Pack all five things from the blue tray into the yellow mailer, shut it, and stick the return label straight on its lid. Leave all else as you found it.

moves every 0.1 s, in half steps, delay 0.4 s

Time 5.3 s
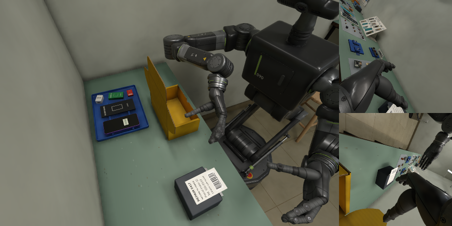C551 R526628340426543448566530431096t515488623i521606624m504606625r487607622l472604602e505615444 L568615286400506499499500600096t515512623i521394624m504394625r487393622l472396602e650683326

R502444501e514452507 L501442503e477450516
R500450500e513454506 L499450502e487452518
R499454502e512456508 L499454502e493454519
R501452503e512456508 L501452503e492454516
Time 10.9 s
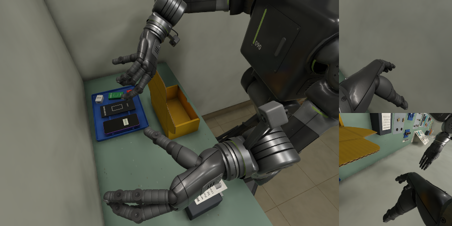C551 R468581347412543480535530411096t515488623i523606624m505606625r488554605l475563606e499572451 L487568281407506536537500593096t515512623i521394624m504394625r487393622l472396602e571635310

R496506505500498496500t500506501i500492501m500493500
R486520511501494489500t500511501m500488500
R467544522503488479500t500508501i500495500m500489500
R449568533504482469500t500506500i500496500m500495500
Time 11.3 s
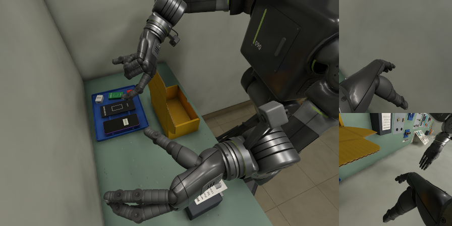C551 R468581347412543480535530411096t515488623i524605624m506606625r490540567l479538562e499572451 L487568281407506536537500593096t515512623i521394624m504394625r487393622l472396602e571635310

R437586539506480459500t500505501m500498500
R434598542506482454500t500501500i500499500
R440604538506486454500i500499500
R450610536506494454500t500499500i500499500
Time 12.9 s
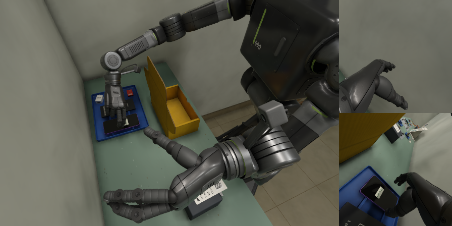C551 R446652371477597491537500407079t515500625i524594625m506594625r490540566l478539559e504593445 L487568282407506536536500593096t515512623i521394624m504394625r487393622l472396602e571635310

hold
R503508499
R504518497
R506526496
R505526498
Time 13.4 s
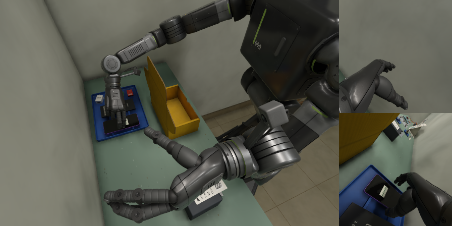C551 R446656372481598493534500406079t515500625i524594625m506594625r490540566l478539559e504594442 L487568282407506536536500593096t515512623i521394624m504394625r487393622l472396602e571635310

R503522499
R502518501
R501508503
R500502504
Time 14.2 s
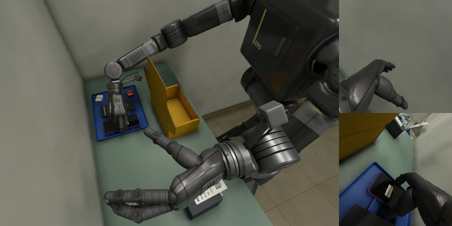C551 R446663371481598493534500406078t515500625i524593626m506594625r490540566l478539559e505597439 L487568282407506536536500593096t515512623i521394624m504394625r487393622l472396602e571635310

R503504499i500499500
R503506499
hold
hold
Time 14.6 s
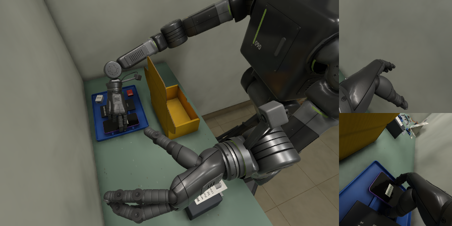C551 R446663373480598493534500406079t515500625i524594625m506594625r490540566l478539559e505597440 L487568282407506536536500593096t515512623i521394624m504394625r487393622l472396602e571635310

hold
Rt500502500i500497500m500497500
Rt500504500i500495500m500495500
Rt500504500i500495500
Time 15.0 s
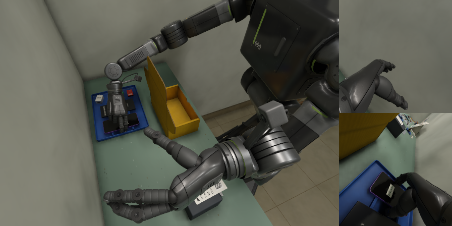C551 R446664372480598493534500406078t515500625i524593625m506594625r490540566l478539559e506598439 L487568282407506536537500593096t515512623i521394624m504394625r487393622l472396602e571635310

Rt500504500i500501500m500495500
Rt500504500m500495500
Rt500499500i500499500m501500500
Rt500509500i500493500m500496499r500500499l501501499
Rt500520499i499488500m500491499r500500497l501501497
Rt501528498i499486500m500487499
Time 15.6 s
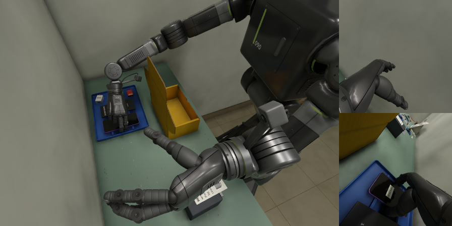C551 R446664372480598493534500406071t515504624i524590625m506589625r490540566l478539559e506598439 L487568282407506536536500593096t515512623i521394624m504394625r487393622l472396602e571635310

Rm500487499r500500497
Rt502527497i499486499m500485498r500500497l501500498
Rl501500498
Rr500500497l500500498
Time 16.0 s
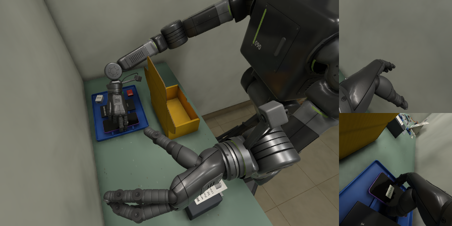C551 R446664373480598493534500406067t515506624i524588625m506588625r490540564l479539558e506598439 L487568282407506536536500593096t515512623i521394624m504394625r487393622l472396602e571635310

Rr500501497l500500498
R502494501
R502488501t501528497m499486498r500501497l500501498
R502474501
R502454501
R496428498499506502500r500501499l500501499
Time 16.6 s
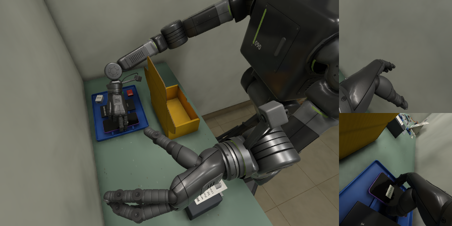C551 R446664373480598493534500406066t515506625i524587625m506588625r490540560l479540554e506598439 L487568282407506536536500593096t515512623i521394624m504394625r487393622l472396602e571635310

R491404496499514502500e485460535
R486384491498524504500e483450541
R489374490497534505500r500501499l500501499e485444546
R497368492497540507500
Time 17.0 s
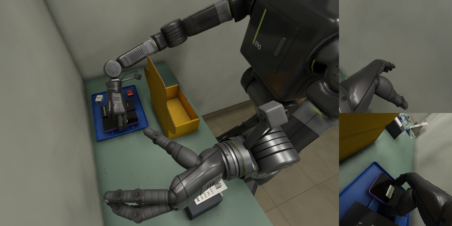C551 R446660372480598493534500406066t515506625i523587625m506587625r490541557l478541552e505596441 L486568282407506536537500593096t515512623i521394624m504394625r487393622l472396602e571635310

R510362498495542506500
R525364503495542506500
R540368508495544506500
R555374511495542506500
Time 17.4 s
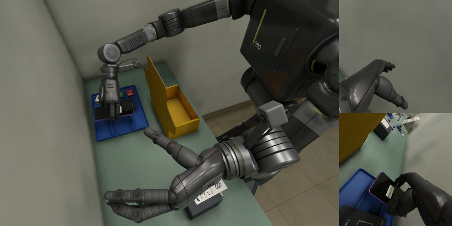C551 R443640371477597495520500402066t515506625i523587625m506587625r490542557l478542551e502588449 L487568282407506536537500593096t515512623i521394624m504394625r487393622l472396602e571635310

R568380515494542504500
R582388519495542502500e507442541
R593398520497544501500
R605412521499544497500
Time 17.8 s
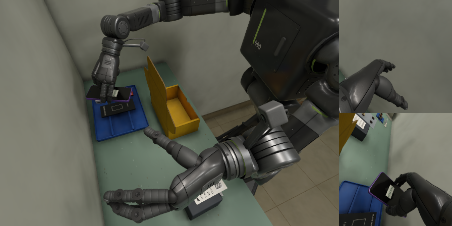C551 R448612372471596500489497401066t515506625i523587625m506587625r490542556l478542551e502575462 L487568282407506536537500593096t515512623i521394624m504394625r487393622l472396602e571635310

R614426521500542496500
R620448522503542493500
R627472521507544490500
R626504518509542486500
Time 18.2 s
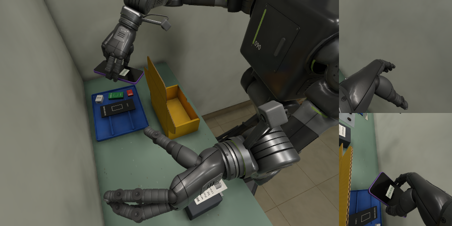C551 R461593375469595505465494407066t515506625i523587625m506587625r490542556l478542551e504567468 L487568282407506537537500593096t515512623i521394624m504394625r487393622l472396602e571636310

R619536515510540485500e483478452
R606568511512534484500e484478450
R588594506512530484500e485486448
R565614507509524486500e488504459
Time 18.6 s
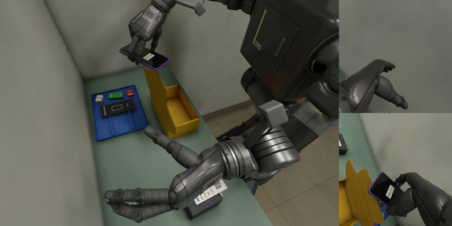C551 R483583380475596514440496420066t515506625i523587625m506587625r490542556l478542551e503558468 L487568282407506536537500593096t515512623i521394624m504394625r487393622l472396602e571636310

R544624505504520491500e490542471
R524632505500514496500e495570482
R508634506496510498500e503584499
R496630509492506503500e512582517
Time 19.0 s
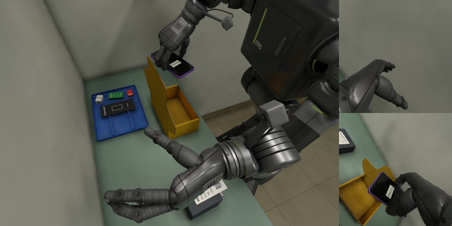C551 R506597382490596526421508439066t515506625i523587625m506587625r490542556l478542551e500555457 L487568282407506536536500593096t515512623i521394624m504394625r487393622l472396602e571635310

R486624511488504507500e520582532
R481604511487502509500e527580537
R482578509489502510500e525562532
R488544506
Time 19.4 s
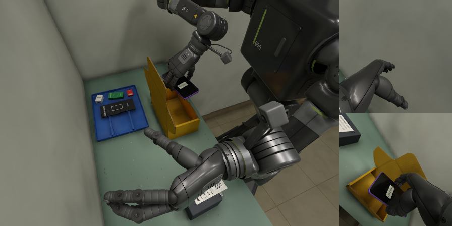C551 R510619383495596526417510446066t515506625i523587625m506587625r490542556l478542551e499566455 L487568281407506536536500593096t515512623i521394624m504394625r487393622l472396602e571635310

R495518502496500505500t500528497i500486500r499501500
hold
hold
hold
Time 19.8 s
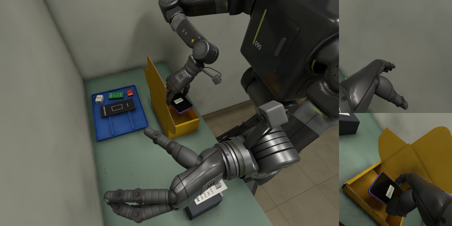C551 R506641385490598519415501447066t515506625i523587625m506587625r490542556l478542551e504581462 L487568282407506536537500593096t515512623i521394624m504394625r487393622l472396602e571635310

R502496501
hold
R502502501500504500500
R500512500500510500500
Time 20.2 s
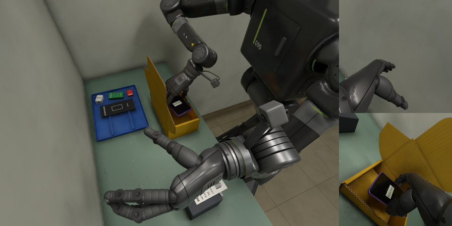C551 R506643385489598518415500447066t515506625i524587626m506588625r489543556l478542551e504582463 L487568282407506536536500593096t515512623i521394624m504394625r487393622l472396602e571635310

R501530498500518500500
R501548498500524500500
R500564500500524500500e508544475
R500572500500516500500e511542481
R502570501e512536488
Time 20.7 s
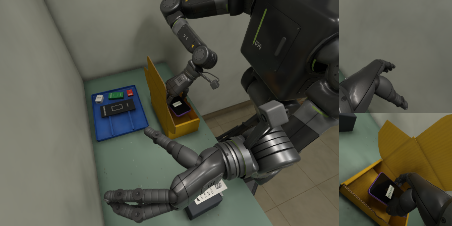C551 R506644385489598518413500450066t514506625i524587626m506588625r489543556l478542551e504583462 L487568282407506536536500593096t515512623i521394624m504394625r487393622l472396602e571635310

R504562502500502500500e512530494
R502544501
R500524500
R500510500t502528497
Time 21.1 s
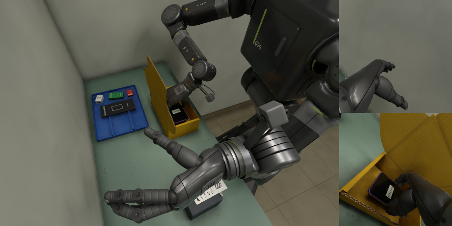C551 R506657384492598519407500462066t514506625i524587626m506588625r489543556l478542551e506591458 L487568282407506536536500593096t515512623i521394624m504394625r487393622l472396602e571635310

R502502501
hold
hold
Rt501521499i499490500m500490499
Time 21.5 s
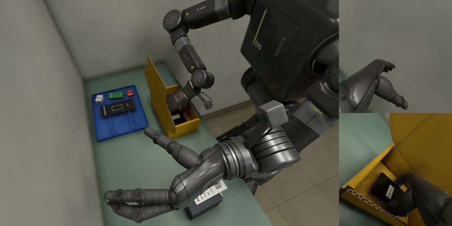C551 R506665384492598519407500463066t515506625i524587626m506587625r489543556l478542551e508596457 L487568282407506536536500593096t515512623i521394624m504394625r487393622l472396602e571635310

Rt500507500i500497500m500496500
Rt500499500i500501500m500501500
Rt500499500i500502500m500501500
Rt500499500i500502500m500502500
Rt500499500i500503500m500503500
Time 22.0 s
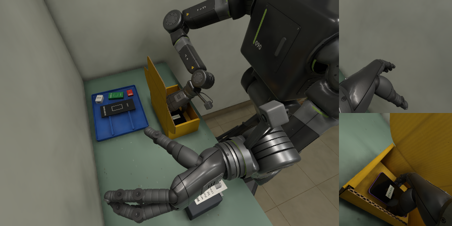C551 R506665384492598519407499463067t515506625i524587626m506588625r489543556l478542551e508596457 L487568282407506536536500593096t515512623i521394624m504394625r487393622l472396602e571635310

Rt500496500i500505500m500505500r500499501l500499501
Ri501506500r500500503l501498505
Rt500498500i501507500r500498506l500499503
Rr500499503l501498505
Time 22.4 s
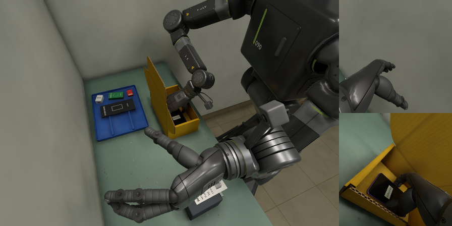C551 R506665384492598519407500463071t515503625i523589625m506589626r489543556l478542551e508596457 L487568282407506536536500593096t515512623i521394624m504394625r487393622l472396602e571635310

Rr501497504l500500503
Rr501498504
Ri500501500r500499505l501499503
Rt500505500i500498500m500497499r500501502l501499502
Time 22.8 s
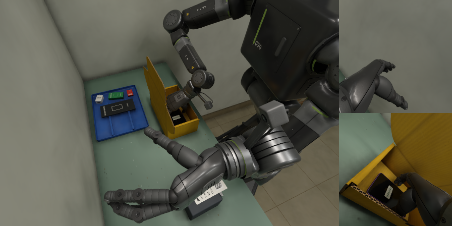C551 R506665384492598519407500463079t515500625i524595626m506594626r490542560l478541554e508596457 L487568282407506536536500593096t515512623i521394624m504394625r487393622l472396602e571635310

R502498501t501509501i499496501m500496500r500501498l501500498
R502494501m500496500r500500497
R502486501t500496500i500498500m500503501r500500502l500500501
R499468502t500492499m500504500r500500502l500500502
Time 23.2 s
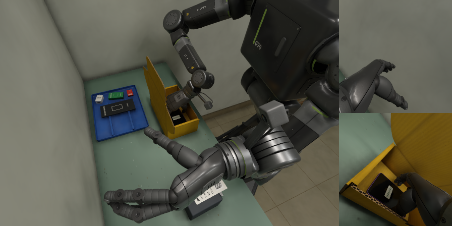C551 R506665384492598519407500463079t515501625i524596626m506593625r490540565l479539559e508596457 L487568282407506536536500593096t515512623i521394624m504394625r487393622l472396602e571635310

R499448502500498500500r500500502
R500424500500492500500t500497499r500500501l500500501e484458510
R503406499501482498500e481440513
R509394500504470495500e480426519
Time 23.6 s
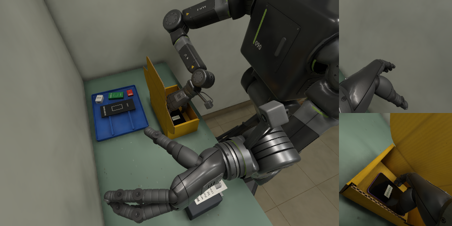C551 R506664385492598519407500463073t515504625i523593626m506592626r490540564l479540557e508596457 L487568282407506536537500593096t515512623i521394624m504394625r487393622l472396602e571635310

R515388496511458492500e480416519
R520384494515452487500e481408513
R525378490517448484500e483400507
R522372486516448481500e489398504
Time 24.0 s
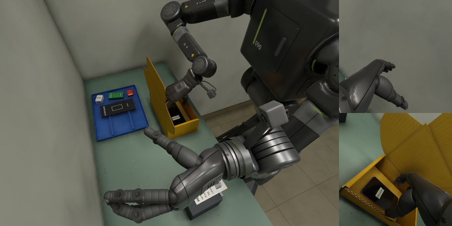C551 R506649384491598519410501456079t515499624i524593626m506594625r490540566l478540559e505589459 L487568282407506536537500593096t515512623i521394624m504394625r487393622l472396602e571635310

R514368485512450479500e498404510
R500366482507450481500e505412518 Le502498501
R484368482499450484500m500499500
R463380480492452489500
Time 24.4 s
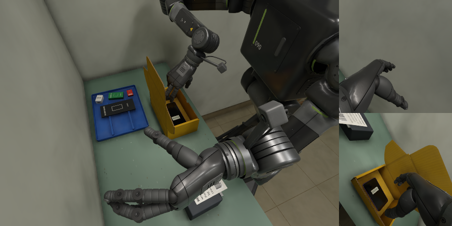C551 R510627383492596526430513430080t515499624i524593626m506594625r490540566l478539559e501571462 L487568282407506536537500593096t515512623i521394624m504394625r487393622l472396602e571635310

R442396481487452496500
R417426485481454502500
R399456489479456508500
R385494496480458510500
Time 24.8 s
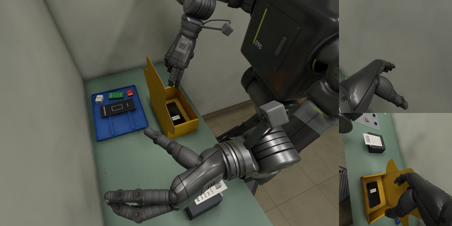C551 R509601380494596526459522412080t515499624i524593626m506594625r490540566l478539559e502554464 L487568281407506536537500593096t515512623i521394624m504394625r487393622l472396602e571635310

R382524501482462514500
R384552507485466517500e504552511
R388568511487470518500e504552506
R397582515490472517500
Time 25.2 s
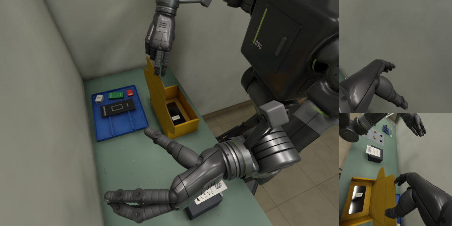C551 R492588376486598512487510401079t515499624i524593626m506594625r490540566l478539559e504553470 L487568282407506536537500593096t515512623i521394624m504394625r487393622l472396602e571635310

R405586519493474514500
R414598523496476513500
R419602526497478512500
R429608528499482511500
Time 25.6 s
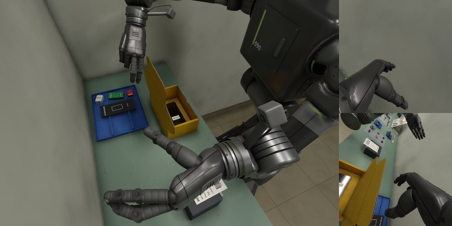C551 R469599377476597498508500400079t515499624i524593626m506594625r490540566l478539559e505563472 L487568282407506536536500593096t515512623i521394624m504394625r487393622l472396602e571636310

R436610532499484511500
R445612536500486509500e503548475
R454614540500488504500e503546470
R464612543501492503500e505546471
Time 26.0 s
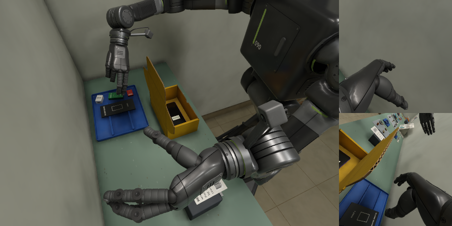C551 R450621382469595490525498403079t515499624i524593626m506594625r490540566l478539559e505577468 L486568282407506536536500593096t515512623i521394624m504394625r487393622l472396602e571635310

R475606543502494501500e507546472
R485582535
R495554524
R498526513
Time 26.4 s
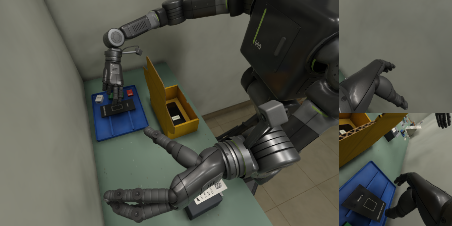C551 R440643389467594488533499405079t515499624i524593626m506594625r490540566l478539559e506587463 L487568282407506536536500593096t515512623i521394624m504394625r487393622l472396602e571635310

hold
hold
hold
hold
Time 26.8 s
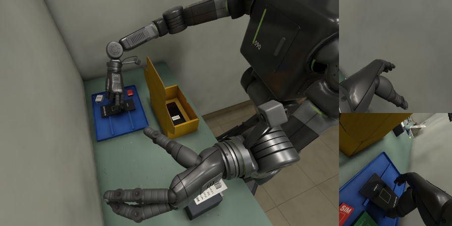C551 R438655395467594488534500406079t515499624i524593626m506594625r490540566l478539559e507592460 L486568282407506536536500593096t515512623i521394624m504394625r487393622l472396602e571635310

R502496501501500498500
R503496499
hold
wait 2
R502504501t500499500i500502500m500502500
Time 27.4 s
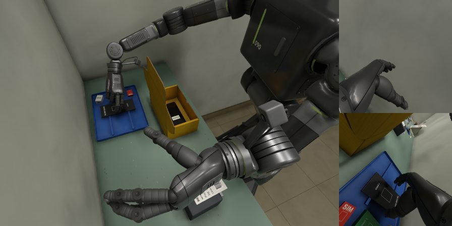C551 R438656395468594488534500406079t515499624i524593626m506594625r490540566l478539559e507592459 L487568282407506536536500593096t515512623i521394624m504394625r487393622l472396602e571635310

R500512500500502500500
R500522500
R500526500
R502526501
R504524500
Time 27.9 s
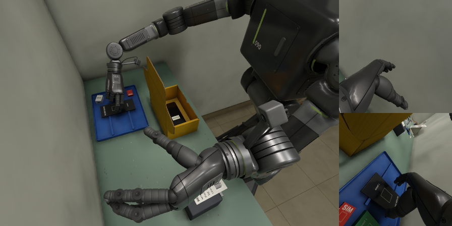C551 R438656395468594488534500406081t515499624i524594626m506594625r490540566l478539559e507593459 L487568282407506536536500593096t515512623i521394624m504394625r487393622l472396602e571635310

R503520499
R502514501
R502506501
hold
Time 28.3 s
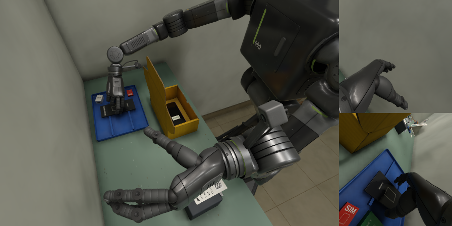C551 R438661395468594489533500406082t515498624i524595626m506595625r490540566l478539559e507595457 L487568282407506536536500593096t515512623i521394624m504394625r487393622l472396602e571635310

hold
R502498501
hold
Rt500507501i500496500m500495500
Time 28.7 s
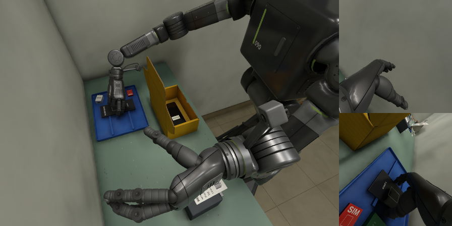C551 R438664395468594489533500406082t515498624i524595626m506595625r490540566l478539559e507596455 L487568282407506536536500593096t515512623i521394624m504394625r487393622l472396602e571635310

hold
Rt500506500m500495500
Rt500503500i500496500m500495500
Rt500503500m500495500
Rt500499500i500496500m501500500
Ri500496500m500501500
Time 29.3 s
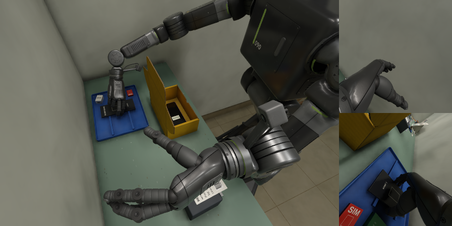C551 R438665395468594489533500406072t515504625i524592626m506591625r490540566l478539559e507596455 L487568282407506536536500593096t515512623i521394624m504394625r487393622l472396602e571635310

Rt500501500i500501500m500499500
Rt500508500i500499500m500496500r500500499
Rt500513500i500497500m500494499r500500497l500500497
Rt500513500i499495500m500493499l501500497
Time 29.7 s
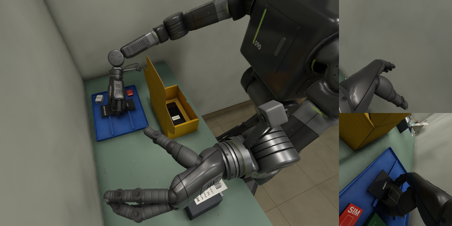C551 R438665395468594489533500406070t515504625i524589626m506589625r490540566l478539559e507596455 L487568282407506536536500593096t515512623i521394624m504394625r487393622l472396602e571635310

Rt500513500i499494500m500492499r500500497
Ri499494500r500500497l501501498
Rl500500498
Ri500494500r500500497l500500498
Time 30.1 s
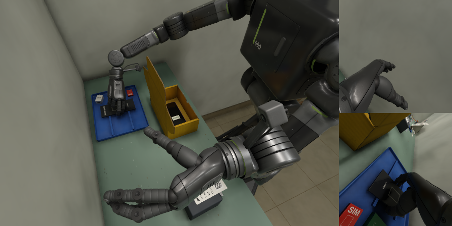C551 R438665395468594489533500406068t515506625i524589626m506589625r490540564l478540558e507596455 L487568282407506536536500593096t515512623i521394624m504394625r487393622l472396602e571635310

Rr500500497l500500498
R502492501
R502482501r500501498l500501498
R502464501501500503500
R502444501503500504500
R506418501511498510500r499501498l500501499e493452543
